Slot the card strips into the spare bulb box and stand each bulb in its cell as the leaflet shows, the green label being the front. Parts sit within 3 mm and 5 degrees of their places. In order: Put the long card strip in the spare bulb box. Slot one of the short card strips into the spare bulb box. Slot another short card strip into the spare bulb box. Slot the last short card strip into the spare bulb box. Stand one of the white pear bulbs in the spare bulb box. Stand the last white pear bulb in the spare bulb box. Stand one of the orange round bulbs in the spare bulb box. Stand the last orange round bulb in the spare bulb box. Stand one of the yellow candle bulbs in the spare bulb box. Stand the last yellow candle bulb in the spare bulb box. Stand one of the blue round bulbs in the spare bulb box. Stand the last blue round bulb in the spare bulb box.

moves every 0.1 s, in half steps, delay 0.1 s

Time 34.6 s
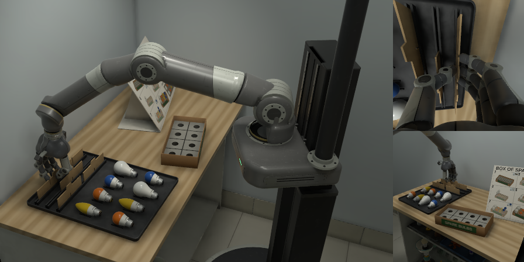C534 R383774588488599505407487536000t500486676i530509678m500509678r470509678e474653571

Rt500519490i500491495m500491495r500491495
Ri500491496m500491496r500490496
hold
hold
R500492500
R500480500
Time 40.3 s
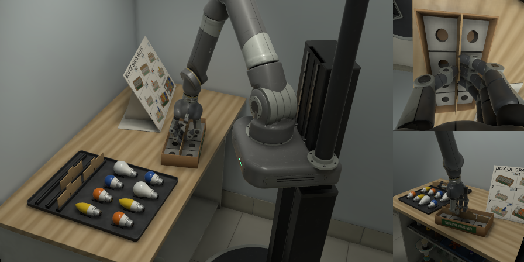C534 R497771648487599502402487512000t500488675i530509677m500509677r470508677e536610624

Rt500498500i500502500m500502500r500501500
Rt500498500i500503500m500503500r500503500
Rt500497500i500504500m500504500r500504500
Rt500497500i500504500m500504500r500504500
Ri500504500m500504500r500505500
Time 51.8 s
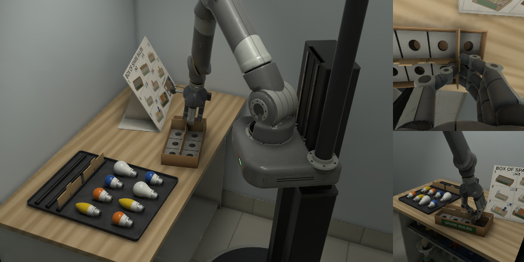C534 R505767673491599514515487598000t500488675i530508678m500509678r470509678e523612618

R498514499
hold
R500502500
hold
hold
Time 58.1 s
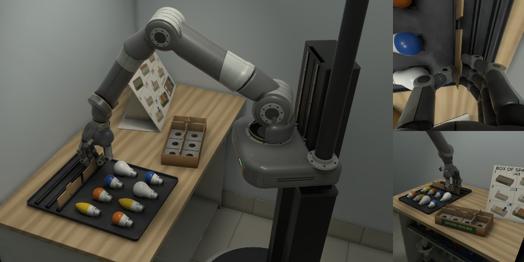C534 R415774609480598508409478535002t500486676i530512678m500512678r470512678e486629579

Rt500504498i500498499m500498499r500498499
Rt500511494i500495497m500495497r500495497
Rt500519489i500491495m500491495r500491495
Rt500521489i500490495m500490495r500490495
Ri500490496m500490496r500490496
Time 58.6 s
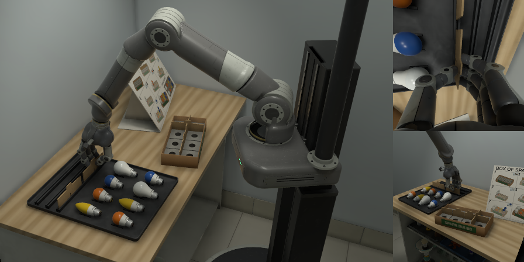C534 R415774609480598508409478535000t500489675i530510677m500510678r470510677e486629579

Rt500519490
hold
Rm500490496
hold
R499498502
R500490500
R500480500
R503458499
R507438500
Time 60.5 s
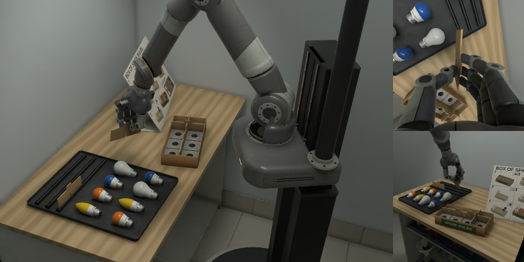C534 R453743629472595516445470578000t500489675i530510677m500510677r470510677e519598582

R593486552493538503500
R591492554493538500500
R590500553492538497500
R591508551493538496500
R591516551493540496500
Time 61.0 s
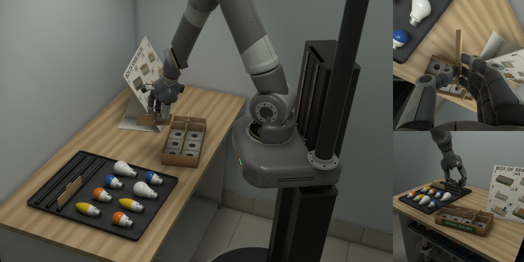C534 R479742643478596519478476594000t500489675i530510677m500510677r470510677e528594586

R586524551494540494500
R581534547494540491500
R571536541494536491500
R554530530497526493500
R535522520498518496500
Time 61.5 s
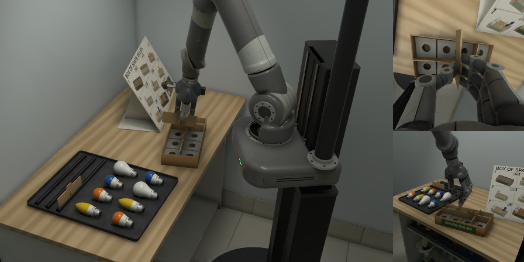C534 R500750655490598519510482598000t500489675i530510677m500510677r470510677e525598594

R515510510499510497500
R503502502
hold
hold
R500510500
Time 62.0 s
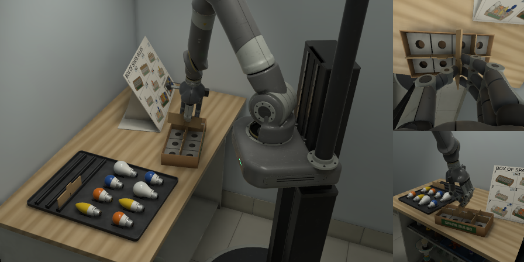C534 R502751656492598519514482597000t500489675i530510677m500510677r470510677e523599594

R499522497
R500532496
R503536495
R505532496
R507522497
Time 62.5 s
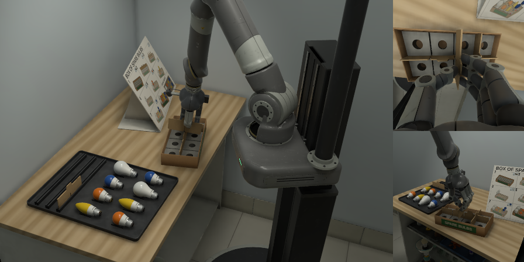C534 R503759656493598519514482597000t500489675i530510677m500510677r470510677e522603601

R507518497501500498500
R503518499500500496500
R496518500498500492500
R493516500499500487500
R493516500500500488500
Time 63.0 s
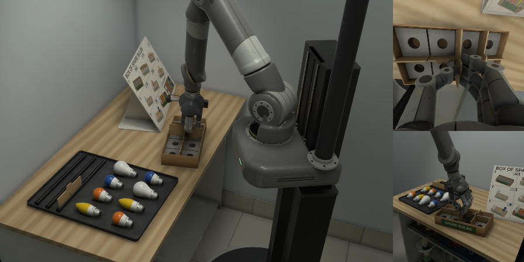C534 R503764655499598518513482598000t500489675i530510677m500510677r470510677e513608600

R494518501501500491500
R499520502
R500520500
R500516500
R500512500
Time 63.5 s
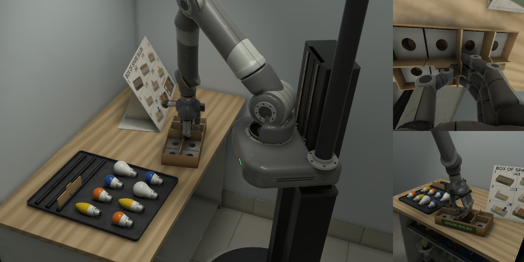C534 R502770656503598519512481597000t500489675i530510677m500510677r470510677e507613600

R500506500
R500502500
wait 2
Rt500510496i500495498m500495498r500495498
Rt500499500i500499500m500499500r500499500
Rt500498500i500501500m500502500r500502500
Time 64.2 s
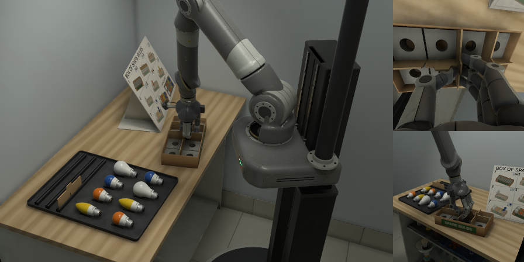C534 R502771656502598519512481597000t500488676i530510678m500510678r470510677e507613601

Rt500498500i500503500m500503500r500503500
Rt500497500i500504500m500504500r500504500
Rt500495500i500506500m500505500r500505500
Rt500494500
Rt500496500m500503500r500503500
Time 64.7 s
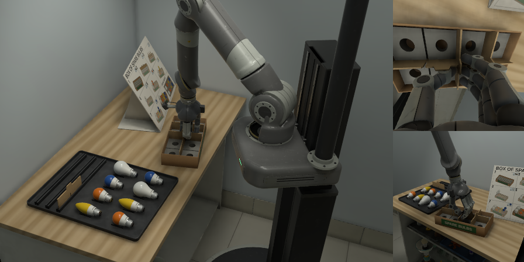C534 R502771656502598519512481597009t500483676i530516678m500515678r470515678e507613601

Rm500502500
hold
hold
hold
R500488500
R498474499
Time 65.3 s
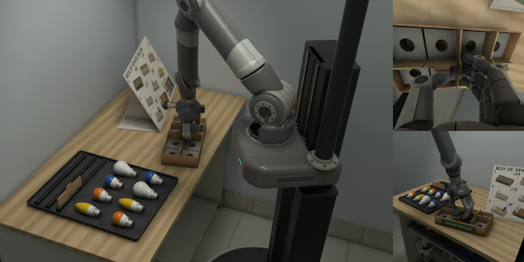C534 R502770656503598519512481597013t500481676i530517678m500517678r470517678e507612600

R491460492499496502500
R482450484498490503500
R464454467498482506500
R446464451499474509500
R433474441499470509500
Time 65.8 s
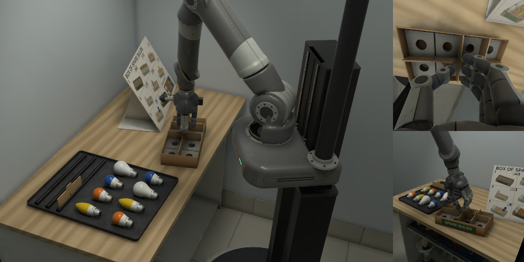C534 R496759650496598518502482598013t500481676i530517678m500517678r470517678e514603592

R428482438500468512500
R425486435500468512500
R425488435501468510500
R423492432501468510500
R422492433502470511500
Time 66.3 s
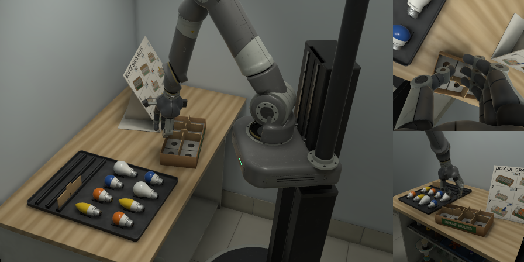C534 R475754632482597515474480594013t500481676i530517678m500517678r470517678e518599587

R422492436504472509500
R423496434505472508500
R424500433506472506500
R424500433504474505500
R422500433505474503500
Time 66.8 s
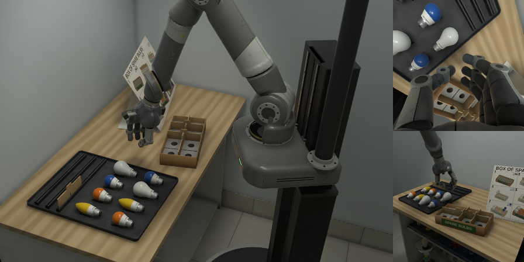C534 R453753613472595513450474583013t500481676i530517678m500517678r470517678e513601580

R423504434508474503500
R422506433508474503500
R423506434509474501500
R423508434509472501500
R423512432508472498500
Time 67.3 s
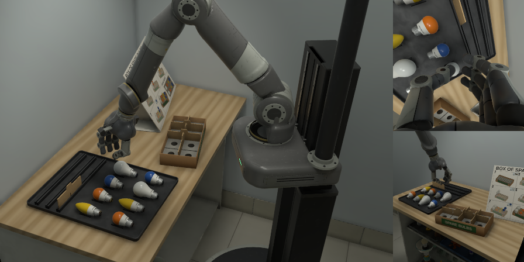C534 R431755595467594512431468565013t500481676i530517678m500517678r470517678e502608565

R423514434509474496500
R423516434509472496500
R428516438509472496500
R435516446509476496500
R452514460507482497500
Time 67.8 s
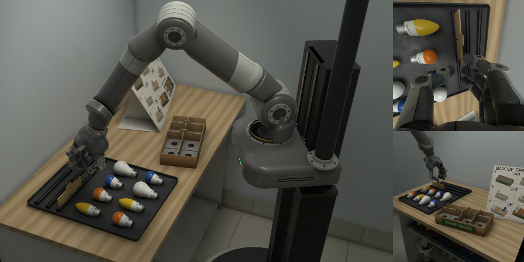C534 R410759577468594512416466542013t500481676i530517678m500517678r470517678e492620549

R470510473504488498500
R486502489503494499500e495512485
Re501502491
hold
hold
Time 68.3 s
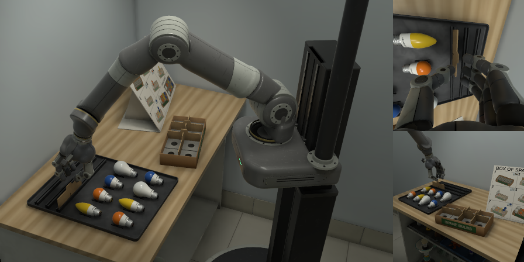C534 R404761572469594512412467534013t500481676i530517678m500517678r470517678e490623545

hold
hold
R494510501498500496500
R490520505495500490500
R486532507494500484500
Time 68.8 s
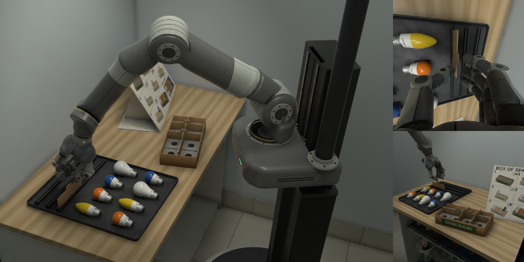C534 R403762572471595511411469534013t500481676i530517678m500517678r470517678e488626547

R485538505495500485500
R492538502496500491500
R497534501
R502528501
R500518500
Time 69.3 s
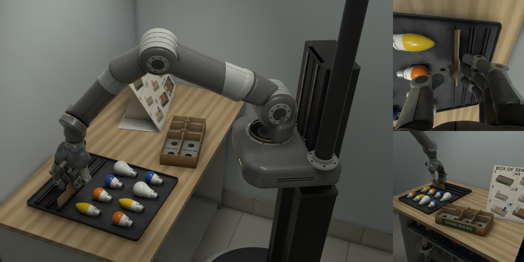C534 R401772573480598508409479535013t500481676i530517678m500517678r470517678e482635550

R500508500
hold
hold
R500500500
Rt500504500i500496500m500496500r500497500
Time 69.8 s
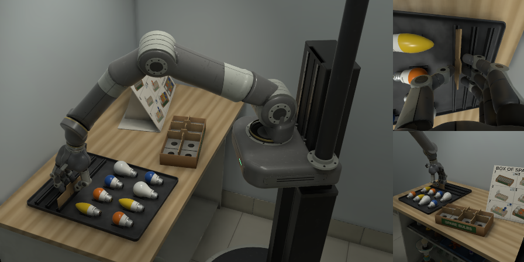C534 R401774573480598508409479535013t500481676i530517678m500517678r470517678e482636550

Rt500505500r500496500
Rt500505500i500495500m500496500
Rt500505500i500495500m500495500r500496500
Rt500505500i500495500r500496500
Rt500505500i500495500m500495500r500496500
Rt500500499i500499500m500495500r500496500
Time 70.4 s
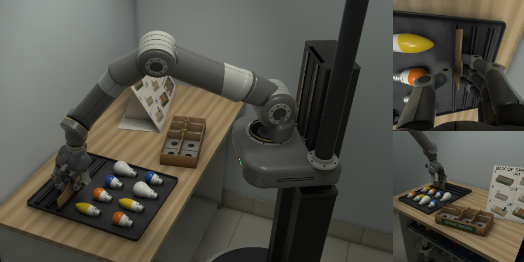C534 R401774573480598508409478535001t500487676i530511678m500511678r470512678e482636550

Rt500504498i500498499m500498499r500499499
Rt500513494i500494497m500495497r500495498
Rt500521490i500491496m500492496r500493496
Rt500522489i500490495m500491495r500491496
Rt500520490m500490496
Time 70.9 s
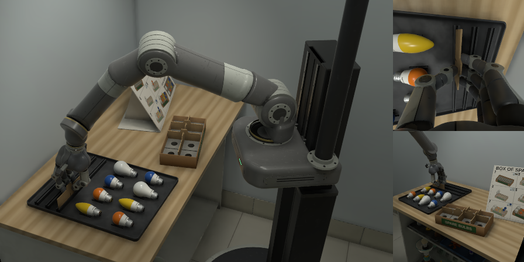C534 R401774573480598508409479535000t500489675i530509678m500510678r470510677e482636550

Ri500489495
hold
hold
R500492500
R500480500
R503460499
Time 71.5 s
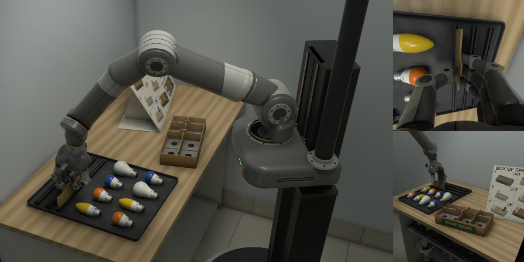C534 R401772573480598508409478535000t500489675i530509677m500510678r470510677e483634550

R507444500
R516434505499504502500
R529432514498510503500
R548444528496518507500
R564458541495524508500
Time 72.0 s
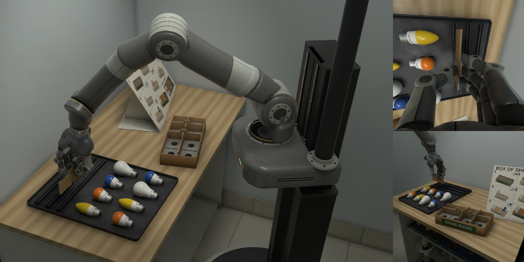C534 R408755576477597508413476543000t500489675i530509677m500510678r470510677e492619551

R576470551493528507500
R582476557492532509500
R584482558493532507500
R585484557494530506500
R583488556492530505500
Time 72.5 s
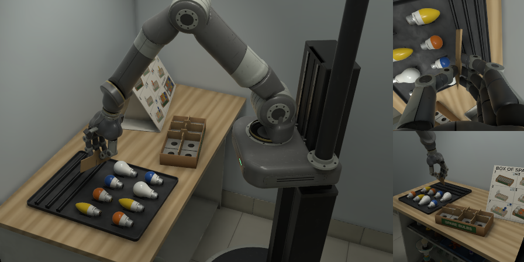C534 R431748591471595509431473567000t500489675i530509677m500510678r470510677e506604561

R584490558492530505500
R585492559493528503500
R584494558493528500500
R582496557494530498500
R584498558494530498500
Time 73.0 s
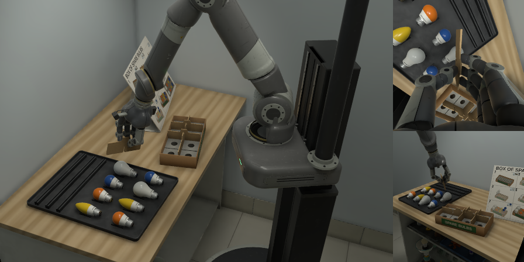C534 R454746608471595511454476586000t500489675i530509677m500510678r470510677e519596574

R585500557495530497500
R585502559496532495500
R584504558496532495500
R582508557497532493500
R581510559498534492500
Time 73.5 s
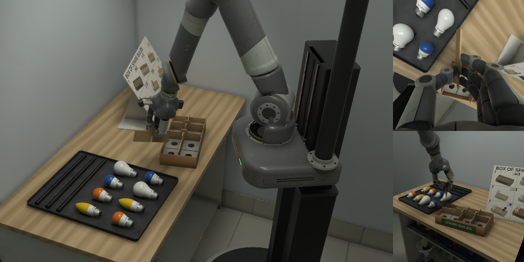C534 R478747624478596515482481597000t500489675i530509677m500510678r470510677e526593580

R581514555498536492500
R578516552499534490500e479510503
R570516550501532491500e471514501
R550514537502524494500e477512502
R533510523502516494500e483510501
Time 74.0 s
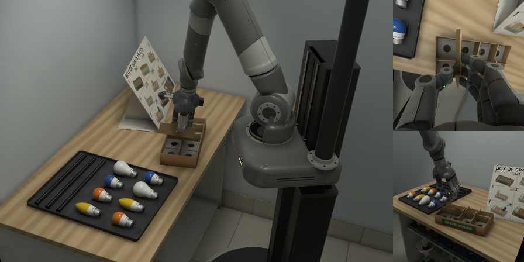C534 R498750638489598519511483598000t500489675i530509677m500510678r470510677e523595583

R517506511500508496500e487506499
hold
hold
hold
R498510499
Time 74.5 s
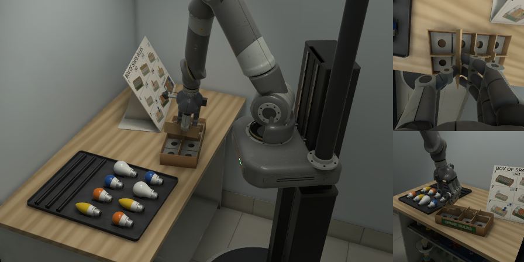C534 R500751639492598519514482597000t500489675i530509677m500510678r470510677e522596583

R498522496500502500500
R496532495498504499500
R496536495
R500530496499502502500
R506522499
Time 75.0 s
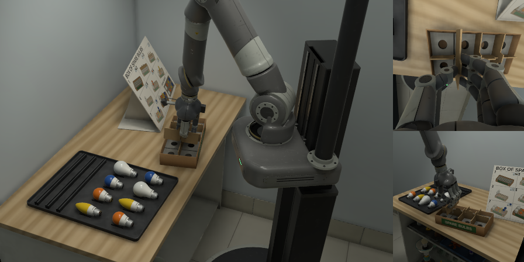C534 R500760638493598518516483597000t500489675i530509677m500510678r470510677e519600591

R506518499498500499500
R504518498499500494500
R497518498499500490500
R493516500499500487500
R492516502499500490500
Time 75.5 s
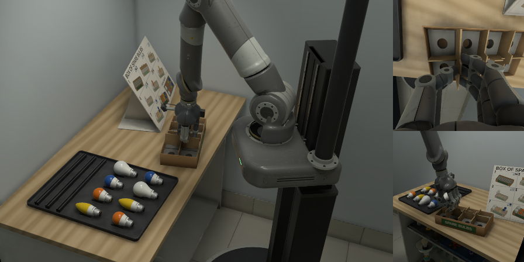C534 R500765638499599517515483597000t500489675i530509677m500510678r470510677e509606588

R494518501500500493500i500490496r500490496
R499520502500500496500
R500520500
R500516500
R500512500
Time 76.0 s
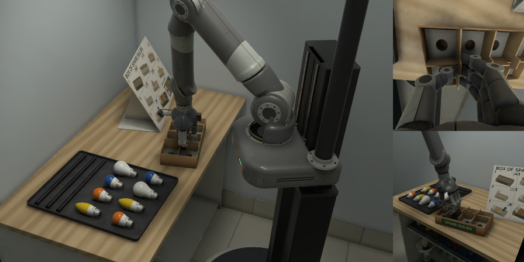C534 R499770638503599517514483597000t500489675i530509677m500510678r470510677e503611588

hold
hold
R500500500
hold
Rt500514493i500493497m500492497r500493497
Rt500505498i500498499m500497499r500497499
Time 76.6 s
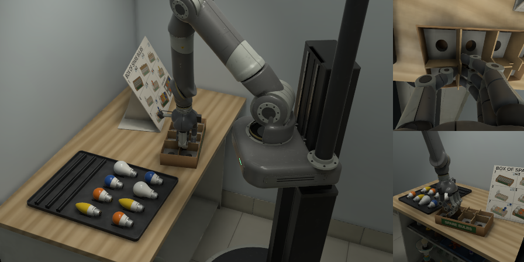C534 R499771638503598517514483597000t500488676i530510678m500510678r470510677e503611589

Rt500499500i500501500m500501500r500501500
Rt500498500i500502500m500502500r500502500
Rt500497500i500503500m500503500r500503500
Rt500496500i500504500m500504500r500504500
Rt500494500i500505500m500505500r500505500
Ri500505500
Rm500503500
